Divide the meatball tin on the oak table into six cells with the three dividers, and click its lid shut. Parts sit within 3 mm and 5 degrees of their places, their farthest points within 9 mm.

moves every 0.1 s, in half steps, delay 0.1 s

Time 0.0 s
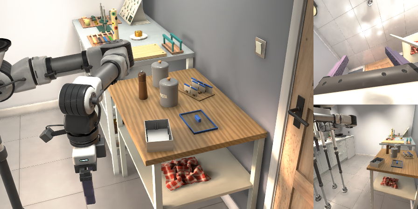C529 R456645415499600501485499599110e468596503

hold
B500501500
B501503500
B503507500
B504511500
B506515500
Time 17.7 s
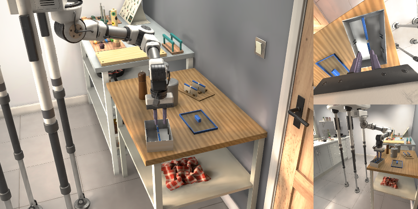C529 R498696570500600500401500490024e480631657

R579484577500490500500
R575494582500488500500
R572498584500488500500
R570500584500486500500e475494532
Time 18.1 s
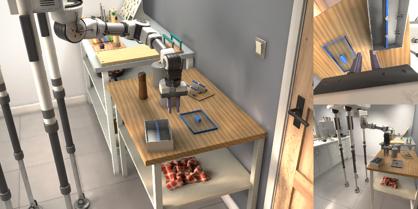C529 R514693586500600500402500482024e475626665

R566500587500484500500e474496530
R563502592500484500500e476494528
R559500594502484500500e478494526
R553500597502484500500
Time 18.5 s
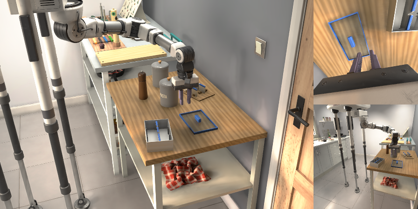C529 R527693604499600499404499472024e470624672

R549500598500482500500
R546500600500482500500
R540500603500484500500
R536500604500484500500
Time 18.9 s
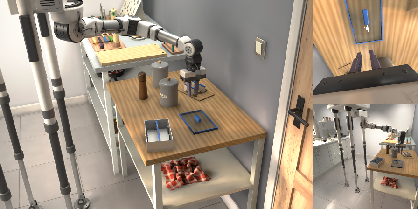C529 R537693625499600499408499460024e465623677

R532500604502484500500
R528500605502484500500
R522500606500486500500
R519500608500486500500
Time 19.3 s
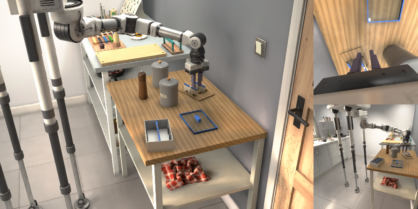C529 R543693647499600499414499450024e461622680

R515502609502486500500e483504511
R510504606502488500500
R507510596500492500500
R505512584500494500500
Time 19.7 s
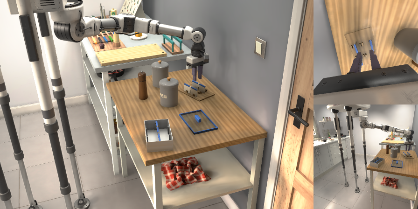C529 R545694669499600500418499442024e458622683

R501518561
R500518536
R500514516
hold
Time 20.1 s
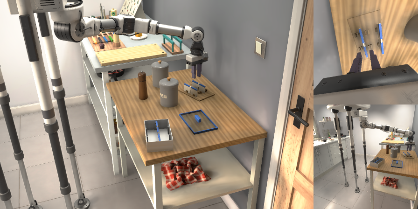C529 R546697681499600499420499440024e457623683

R500500500
hold
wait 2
R500512500500500498500
R500526500
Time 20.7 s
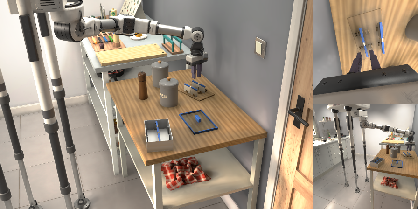C529 R546697681499600500420499441024e457623683

R498538500
R500542500
R500542500
R500534500
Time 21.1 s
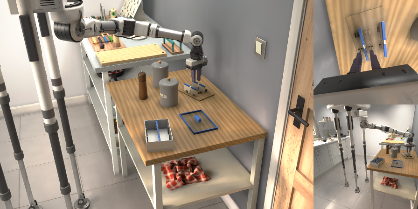C529 R546704681500600499420500440024e457626682

R500522500
R498514500
R500508500
hold
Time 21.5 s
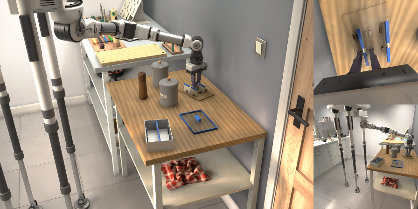C529 R546709681500600499420500441024e458629681

hold
hold
hold
R500500500500500500476
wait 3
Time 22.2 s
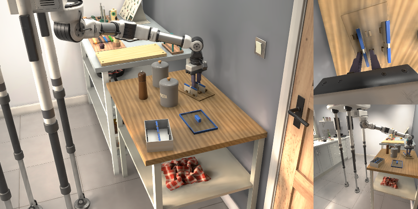C529 R546710681500600499420500441018e458629680

hold
hold
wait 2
R500472500
R499444496
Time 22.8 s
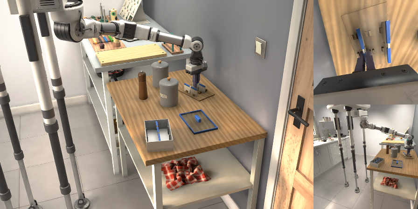C529 R546710681500600499420500441006e458629680

R499422480500498500500
R497420456500496500500
R492438424500490500500
R489464401500484500500
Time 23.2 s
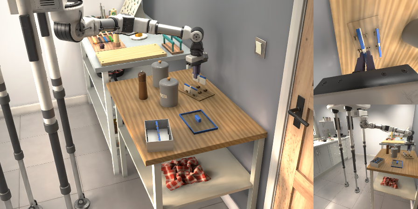C529 R545694675500600500421500439006e457622684

R485484389500478500500e507504495
R478494386500476500500
R472500387498472500500
R471500387498470500500
